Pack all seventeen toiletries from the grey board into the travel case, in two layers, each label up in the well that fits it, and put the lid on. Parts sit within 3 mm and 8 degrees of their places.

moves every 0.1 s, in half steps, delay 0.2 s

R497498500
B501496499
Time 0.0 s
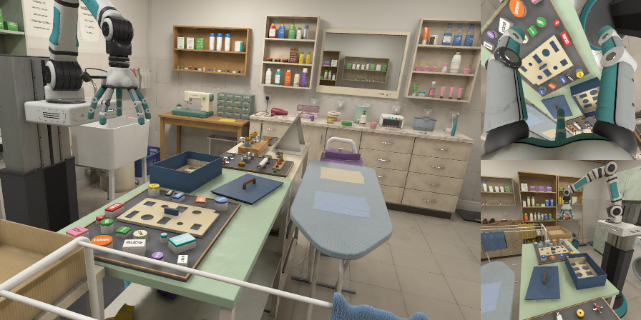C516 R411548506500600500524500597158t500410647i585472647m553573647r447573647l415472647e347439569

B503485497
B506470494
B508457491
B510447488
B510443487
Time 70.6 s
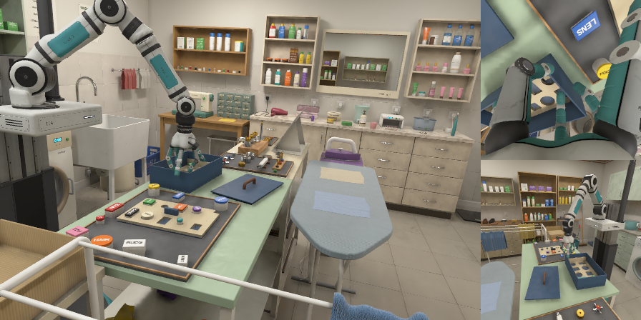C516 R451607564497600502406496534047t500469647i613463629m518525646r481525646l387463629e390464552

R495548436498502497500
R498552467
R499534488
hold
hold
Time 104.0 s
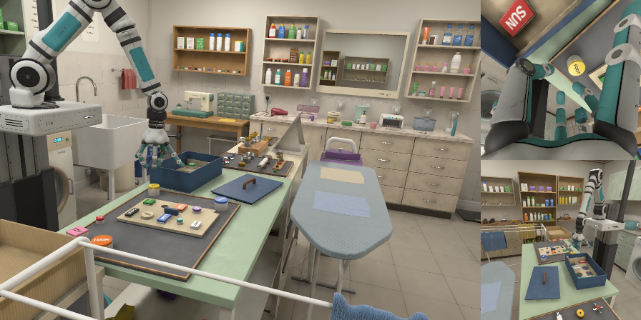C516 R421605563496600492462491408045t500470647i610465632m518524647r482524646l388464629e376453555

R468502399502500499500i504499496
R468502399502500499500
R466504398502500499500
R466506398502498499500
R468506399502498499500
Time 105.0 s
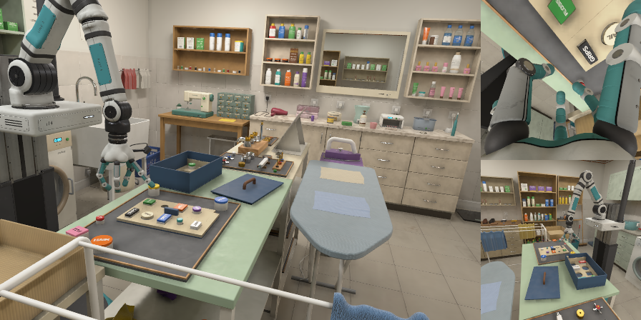C516 R405608509499600498464497407045t500470647i610465632m518524647r482524646l388464629e371450524

R477540432
R486546461500500500500i504498496
R495532484
hold
R498500501i501500499
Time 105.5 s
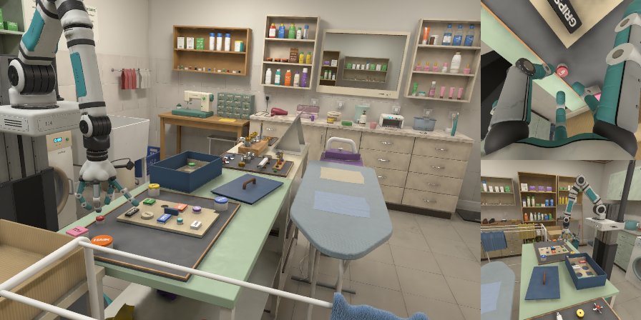C516 R398617489500600500465500406045t500470647i611464631m518524647r482524646l388464629e373458507

hold
R498502501t500502500m499498500l499500500
R498516501t500505500m497496500r503497500
R497532502t500508500m495493500r505494500
R498532501t500510500m494491500r506491500
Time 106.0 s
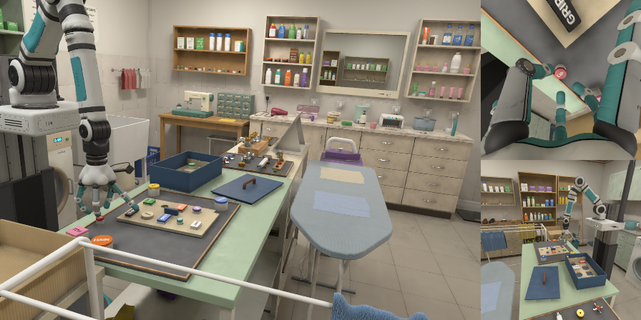C516 R398619489500600500465499407044t500470646i611464631m517524647r482524646l387463629e374459506

R498524501t500510500r507491500
R497512500t500505500m497495500r503496500
R497502500500498500500t500504500m497496500r503496500
Rt500504498i501499499m497496498r502497499l501500501
Rt500510495i499500501m494493495r505493496l503501503
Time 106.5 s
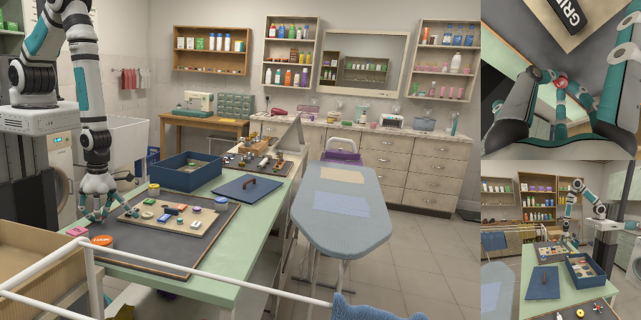C516 R398626489499600500464499407023t500481647i611464631m512516647r489516647l387463629e378464503

Rt500515491i496501504m491489492r508490493l506502506
R500496503t500513492i493502506m492490493r507491493l508502506
R510474510t500514492i493502506m492489493r507490493l507502506
R527456522500496500500i494502505m492488492r508490493l506502505
R551458539500492500500i495502504l506502504
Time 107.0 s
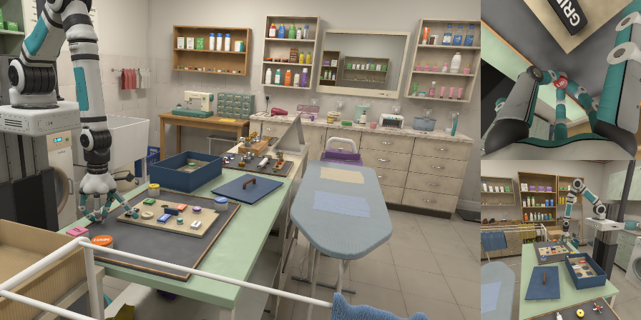C516 R398626489499600500465499406020t500483646i608465634m510515647r489515647l393465634e378464503

R572474556500492500500
R584484562502490499500
R584490562502490499500i498501501l506502503
R582494563502490499500l507502504
R582498563502490499500
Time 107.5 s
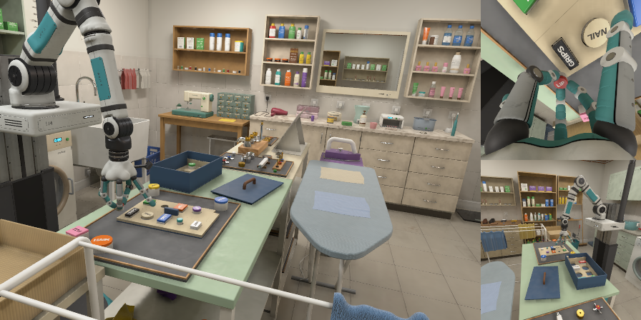C516 R413618500499600499471499404020t500483646i601467639m510515647r489515646l401468640e380460516

R582500563502490499500i497501502l506502503
R580502560500490500500i495501503m493488492
R563512548500492500500
R544518532502494499500
R519514516
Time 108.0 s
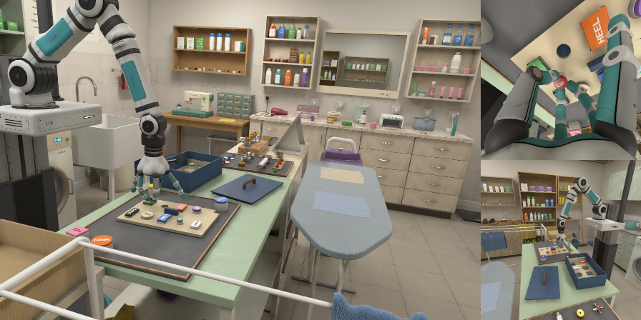C516 R436617517499600499480499402020t500483646i597469642m510515647r489515646l410471644e390465527

R505504504
R499498498
hold
Rt500513493m493489494r508491494
R498506497500500497500t500512493m494490494r507492494
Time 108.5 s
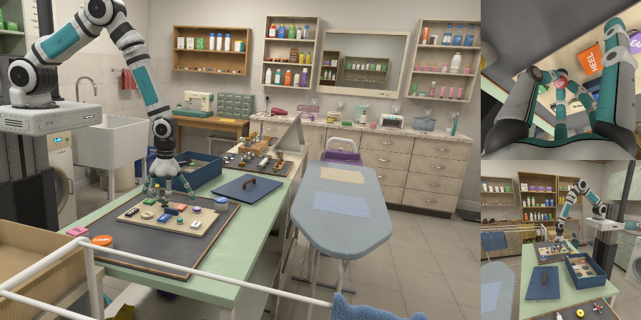C516 R442620522499600500483500401020t500483646i594469643m511514646r489515646l410471645e393469530

R498514497t500511494m494491495r506492495
R498520497t500510494r506493495
R499520498t500510495m494491495
R497512500m495492495r505493496
Rt500509495r505494496
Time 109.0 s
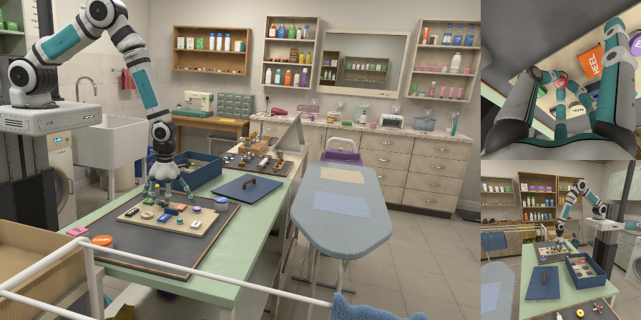C516 R442624521500600500483500401020t500483646i594469643m511515647r489515646l410471645e395471529

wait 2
Rt500507497m496494497r504495498
R499498498t500502499m499498499r501498499
Rt500499500m500501500r500501500
hold
Rm500501500r500501500
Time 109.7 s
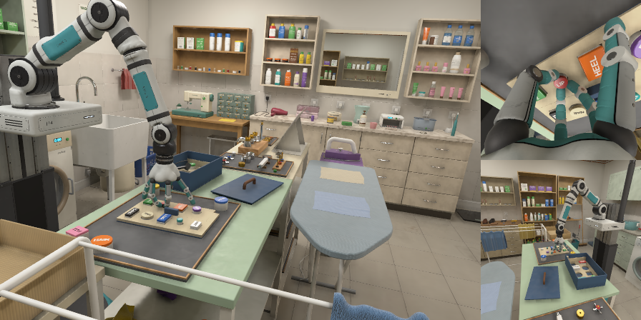C516 R442625521500600500483500401022t500482647i594469643m511515647r489515646l410471645e396472529

Rt500499500m501501500r499501500
Rt500497500m502502500r498502500
R496494498t500492500i506498496m504505500r496505500l492498496
R495468494t500490500i511497493m506508500r494508500l487496492
R492444483500502500500t500489500i514496490m507509500r493510500l487496492
R480450453500508500500t500489500m507510500r493510500l487496491
R465472419500512500500t500490500m506509500r494509500l491497493
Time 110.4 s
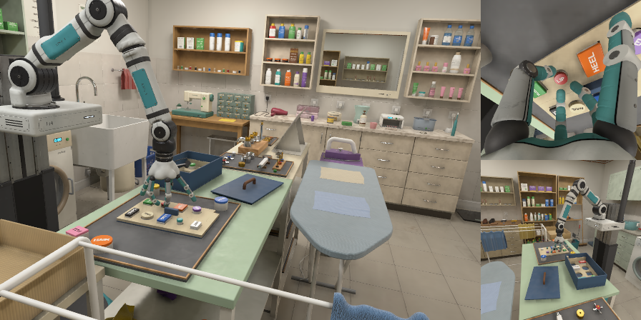C516 R442621521500600500483500402039t500472647i602467639m516522647r484522646l402468640e394470529

R460488400500512500500i504499497r496505500l492497494
R459494398500512500500l494498495
R458496399500514500500i504499497
R457496402498514501500i504498496
R459496401498512501500l498499498
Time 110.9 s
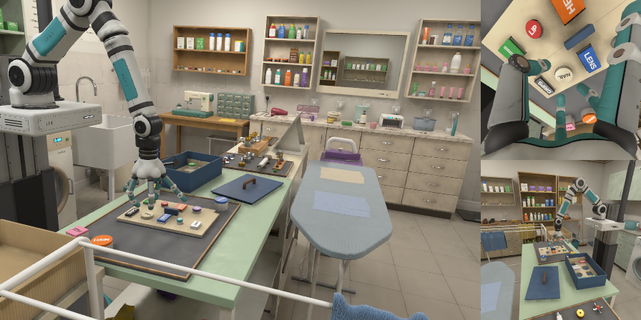C516 R433615498501600500472501404063t500460647i609465633m523532647r477532646l388464630e386464518

R459498401500512500500
R458500399500514500500
R458500399497514500500l499500499
R459498401497512500500
R461500407498512501500
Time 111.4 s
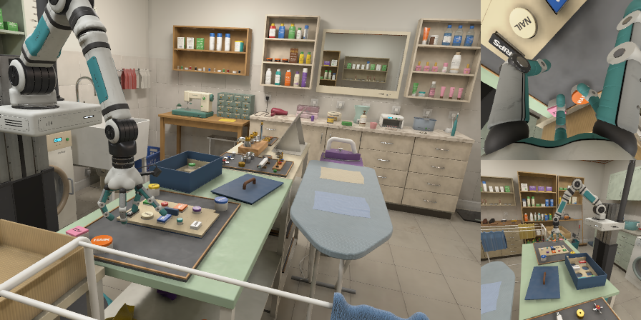C516 R422615472501600501461501408063t500460647i611464631m523532647r477532646l387463629e379465504

R468508424498510501500l498499498
R477516450500506500500
R486510475l498499498
R495502494
R498498501497502500500
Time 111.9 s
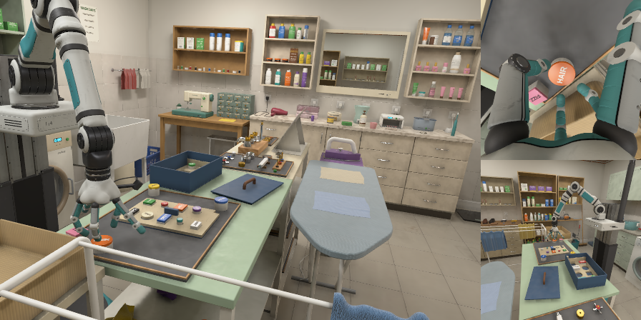C516 R414617452501600501453501412063t500460647i611464631m523532647r477532646l387463629e374469492

hold
hold
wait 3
R500500503
hold
hold
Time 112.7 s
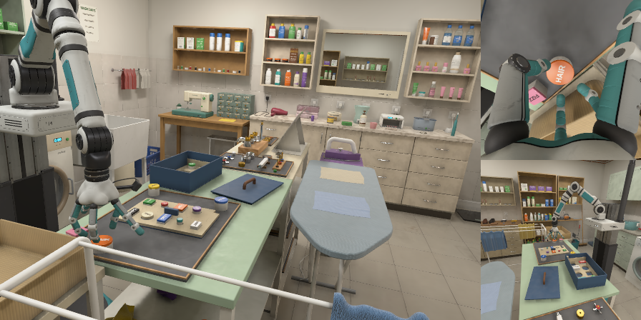C516 R414618452501600500452500412063t500460647i611464631m523532647r477532646l387463629e374469492

hold
R497512502501498502500
R498528504
R500532503
R500526500
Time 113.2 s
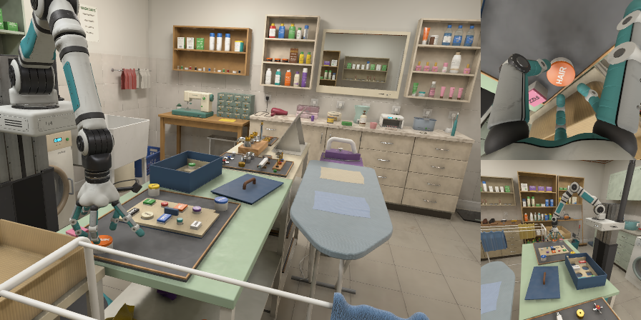C516 R414620452500600500453500412063t500460647i611464631m523532647r477532646l387463629e375470491

R498514501
hold
hold
Rt500502500m499498500r501499500
Rt500505500m497495500r503497500
Rt500505500
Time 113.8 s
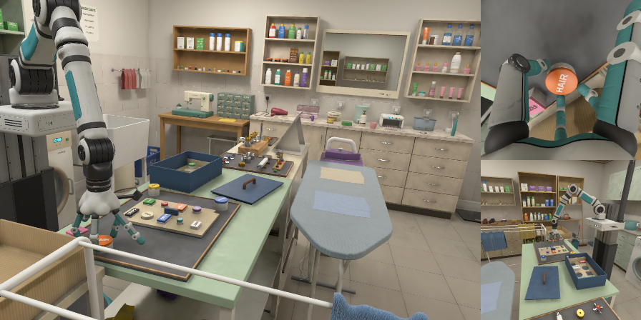C516 R414625452500600500453500412063t500460647i611464631m523532647r477532646l387463629e377474489

Rt500505500m497496500r503496500
Rt500505500m499499500r502496500
R498494501t500501500m499499499r501499500
R499466508500498500500t500506498i501500499m496494498r503497499l501501501
R502438519t500512495i498501502m492490495r506492496l504502504
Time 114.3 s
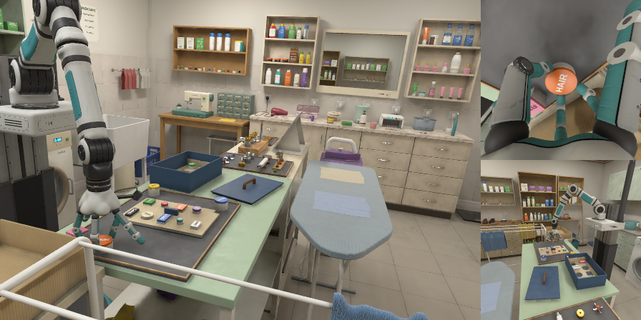C516 R414624452500600500453500412053t500466647i611464631m521529647r480528647l387463629e377474489

R506426545500496500500t500516493i495502505m491487494r508489495l507502506
R508432574500496500500i493502506
R511444592500496500500i493502506r508489495l506502505
R511458599500494500500t500515494i494502504m491487495l506502505
R512470603501494502500i496502503l506502505
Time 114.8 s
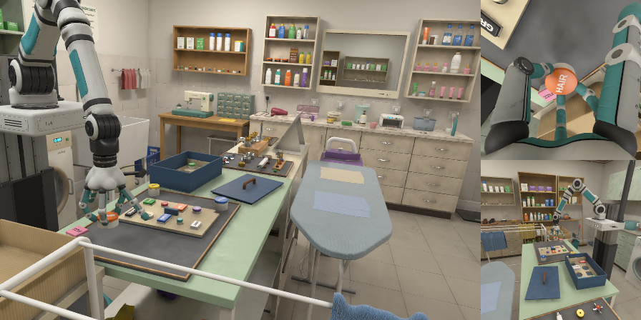C516 R416609464500600500456500410051t500468646i605466636m520527646r480527646l393465635e373463499

R513476605501494502500i496501502l506502504
R513480605502494499500i495502503l503501502
R512482606502494499500
R512484606i494502503l503501502
R514488606503496500500
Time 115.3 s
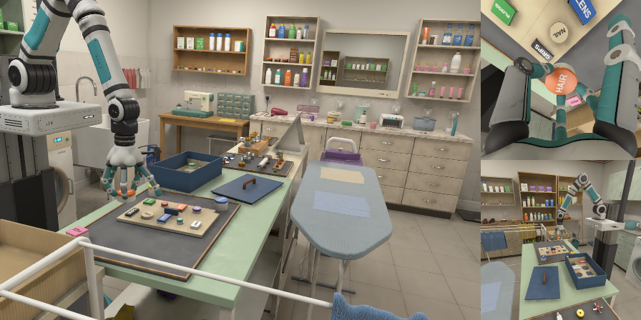C516 R420602492500600499461499408051t500468646i597468641m520527647r481527646l401468640e372454515

R514492606503494500500i495501502
R514492606502494499500i496501502
R512492606502494499500
R512494606500494500500
R513496605500494500500
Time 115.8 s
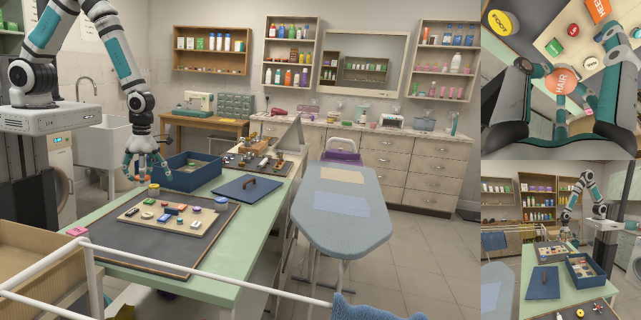C516 R424600521500600499465499406051t500468646i591470644m520527647r481527646l404469642e373450530

R514498606503494500500
R513498605503494500500
R513498605502494499500
R512500606502494499500
R513500608
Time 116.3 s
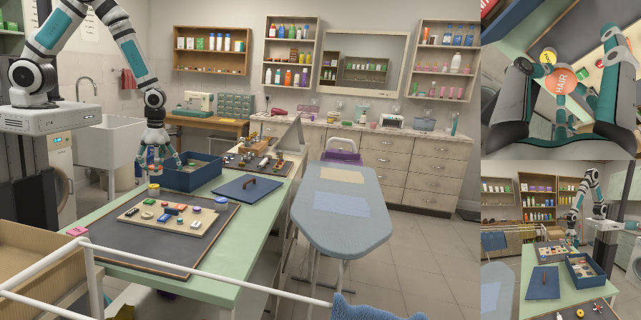C516 R428600549499600499470499404051t500468646i590471645m520527647r481527646l404469642e374450544

R513502605503496500500
R513506605503494500500
R513508605502494499500
R513512605502494499500
R512516603502494499500
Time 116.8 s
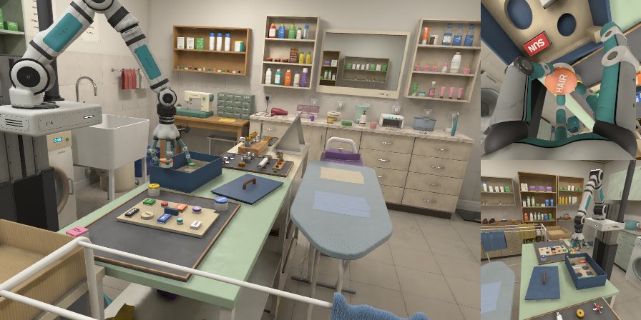C516 R432601578499600499475499403051t500468646i590471645m520527647r481527646l404469642e377454558

R511524599503494500500
R511540592503494500500
R509558578502496499500
R505566546502496499500
R499564516
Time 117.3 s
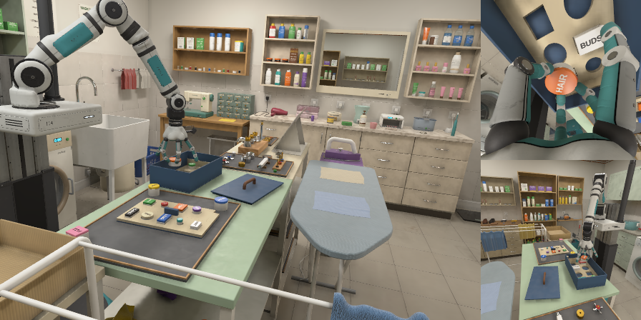C516 R436609605499600499480499402051t500468646i590471645m520527647r481527646l404469642e382464573

R497540500
R498512497
hold
hold
hold
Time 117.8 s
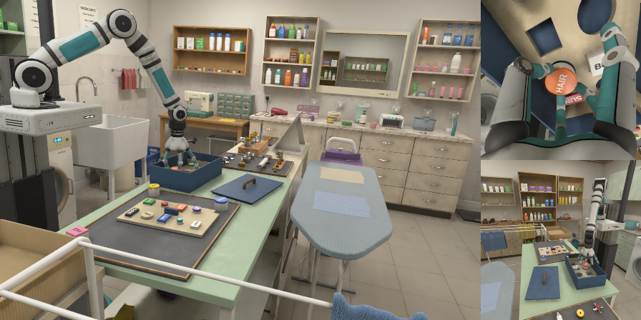C516 R437620609499600500481500402051t500468646i590471645m520527647r481527646l404469642e387473579

hold
R498496497
hold
hold
R498498497
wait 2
R497504500499500498500t500513495m492488495r508491496
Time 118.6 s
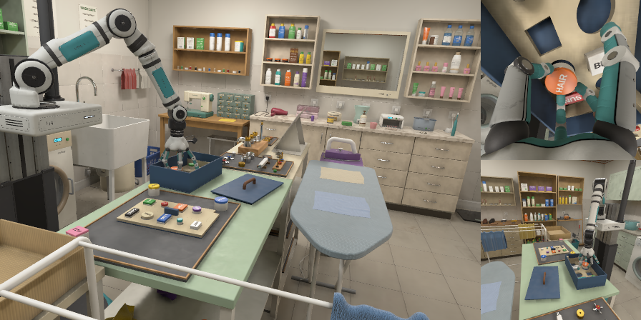C516 R437620609500600500481500402051t500468646i590471645m520527647r481527646l404469642e387473579

R497514500499502498500t500512495m492489495r508492496
R496522498t500511496m493490496r507492497
R498524497
R499514498m493491496r506493497
Rt500510496
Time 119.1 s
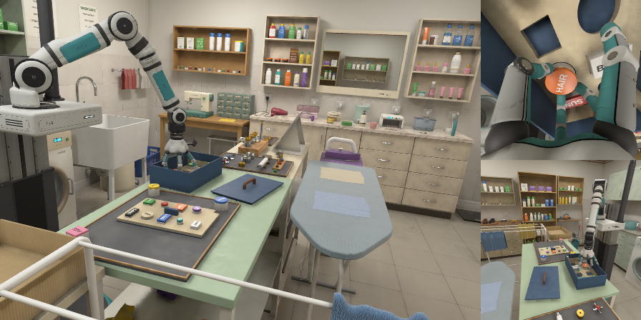C516 R437624608500600499481499402051t500467646i590471645m520527647r481527646l404469642e388475580

hold
hold
Rt500508497m495494497r504495497
Rt500503499m498498499r501498499
Rt500499500m500501500r500501500
hold
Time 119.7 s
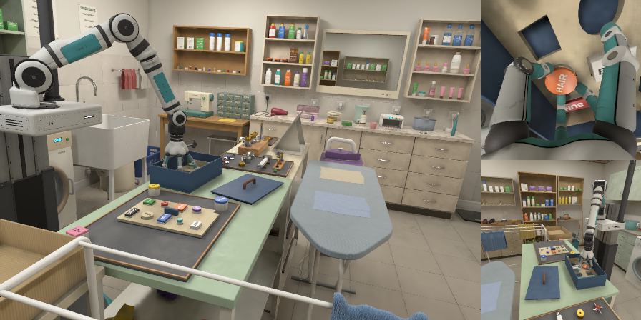C516 R437625609500600500481500402051t500467646i590471645m520527647r481528646l404469642e389477580

Rt500499500m501500500r500501500
Rt500499500m501500500r499501500
Rt500497500m502502500r498502500
R499494498t500496500i508498496m503504500r497503500l495498496
R498466497500498500500i515495491m502503500l491497494
R494434489500496500500i518494488l487496490
R490420463501494502500t500499500m500501499
R483426433500492503500i509497492l492498493
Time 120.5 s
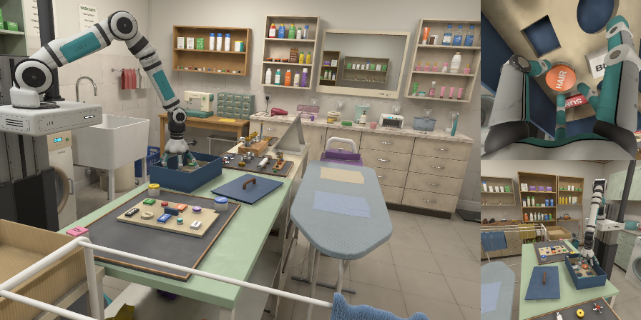C516 R437621608500600500482500402062t500461647i599468640m524532647r477532647l398467638e388475579

R480446410500490503500i506498495l495498496
R479464401499490506500
R477478395499490506500
R476484394500490503500
R474490392500490503500l498500498
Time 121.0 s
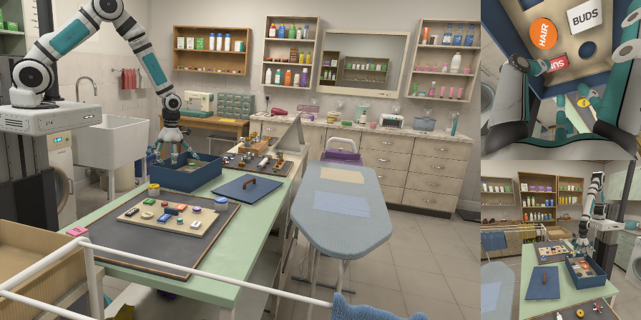C516 R433606588497600500490500401064t500461647i612463629m524532646r477532647l388463630e381460567

R476496394498490504500
R475508396498490504500
R478522407498490504500l497499497
R485542436500492503500
R491556472500494503500
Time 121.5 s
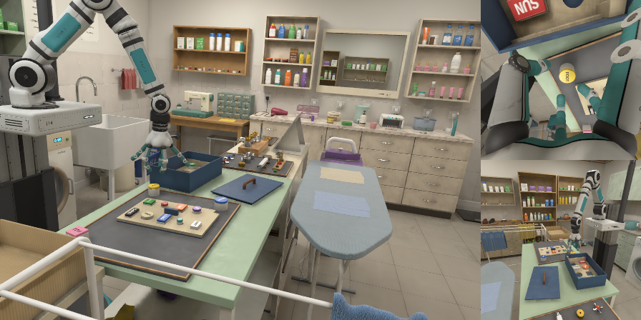C516 R426606560494600500499500400064t500461647i612463630m524532646r477532647l389464631e379455552

R497540492
hold
hold
hold
R497516500t500502500m499499500r501499500l499499499
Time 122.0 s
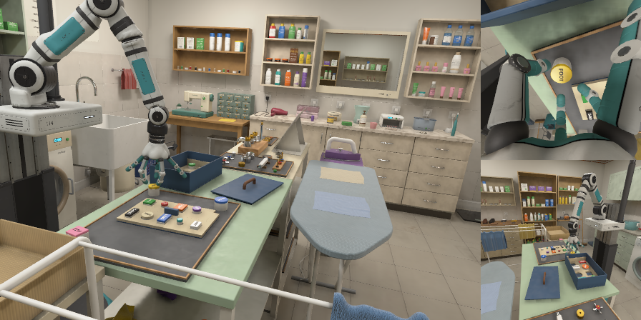C516 R425615554493600499503500400064t500461647i612463630m524532646r477532647l388464630e386460549

R497534500t500506500m497496500r503496500
R497534500t500509500m495494500r505493500
R499522498t500510500m494492500r506491500l499500499
R496510498t500505500m493491500r506491500
R496502498502498499500t500505500m497496500r503496500
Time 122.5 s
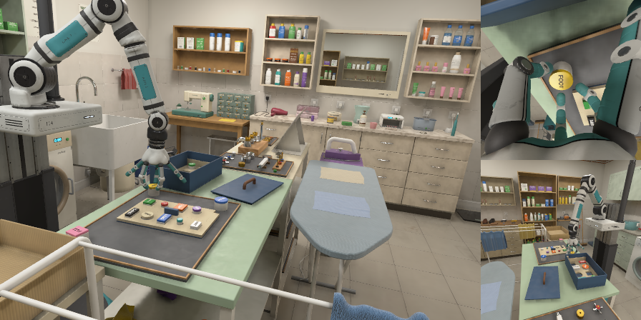C516 R425621554493600499503500400052t500468647i612463630m520528646r480528647l388463630e390464550

Rt500504500m497496500r503496500
R499498498500500500500t500504499m499498499r502497499
Rt500509496i498501502m495494497r505493497l501500501
R497494500t500514492i494502505m492490494r508489493l504501504
R497468500t500515492i494502505m492489494r509488493l507502506
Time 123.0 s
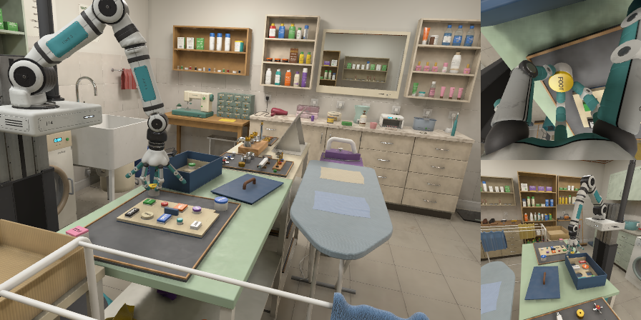C516 R425622554493600500503500400040t500472647i612463630m517523647r484522647l389464631e391465549

R497438500t500515493i494502505m491488494r509487493l507502506
R499412498i494502505l507502505
R498404501500498500500i494502505l505502504
R507412512499482498500i494502504r509488494
R518426527496464498500i494502504l504501503
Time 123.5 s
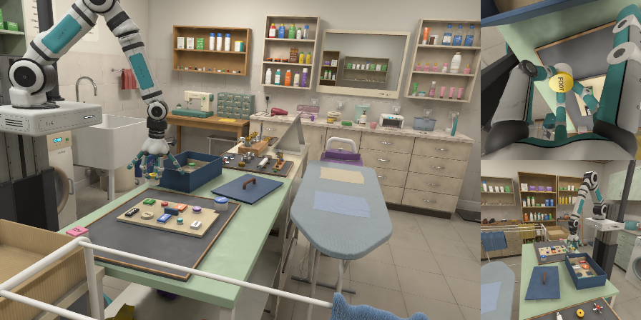C516 R425608554493600500503500400038t500473646i604466637m516522646r485521646l398467638e383457549

R532450546494452499500l502501501
R543470558494448499500i495502503
R546486565494448499500
R547494567494450499500
R546504565494450499500i497501502m491489494
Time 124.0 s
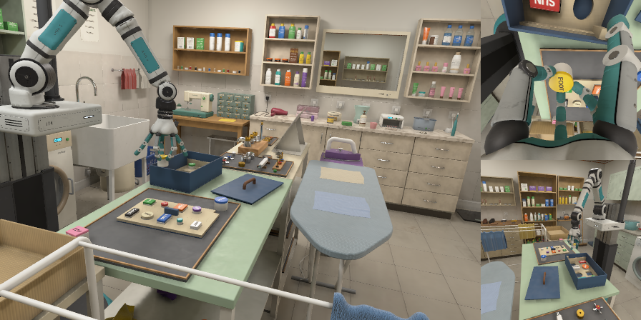C516 R433594565496600493540496408038t500473646i596469642m516522646r485521647l404469643e374451553

R545516564493448500500
R540532557493448500500
R533548551492448503500
R525562536492450503500i501500499
R515572524492452503500
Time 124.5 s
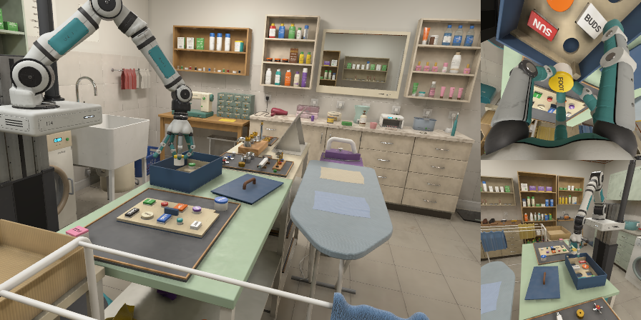C516 R445599582500599486578491438038t500473646i593470644m516522646r485521647l405470643e381459564

R506570511494458502500
R501560504496468501500i498500501
R498534501498484501500
R496510498500496500500
hold
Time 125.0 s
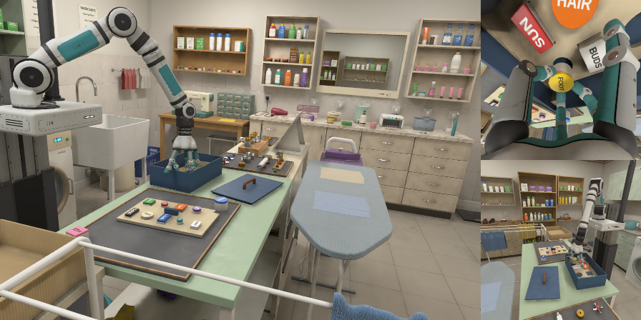C516 R449616586503598480595491471037t500473646i593470644m516522646r485521647l405470643e391473572

hold
R499502498501500502500
R502508499501500504500t500513494m492491495r508489494
R502510499t500512495r507490495
R499510498m493492496r507491495
